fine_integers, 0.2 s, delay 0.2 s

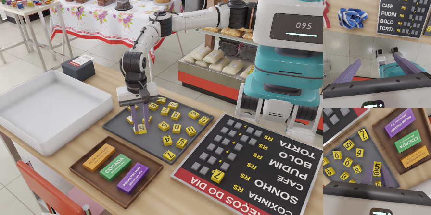R 523 -470 923, 0 0 -100, 56 -83 0, 27. L 266 158 1159, 0 0 -100, 0 -100 0, 128. Base. Camera 1171 -112 1573, -73 -31 -61, -36 93 -5
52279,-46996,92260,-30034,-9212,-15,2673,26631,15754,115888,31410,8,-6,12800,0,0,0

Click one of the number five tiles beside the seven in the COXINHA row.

55470,-36649,92142,-31110,-3797,44,1733,26633,15769,115868,31403,12,-8,12800,-4,-2,2
